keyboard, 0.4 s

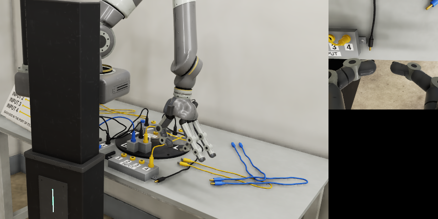R 64 504 1199, -7 99 -8, 79 1 -61, 23, tips 0 -24 158, 30 125 157, 0 22 160, -30 122 159. Base. Camera 636, 2 30 96, 100 -6 0

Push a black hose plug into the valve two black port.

> a18 f7 s18 k3 e5 x1
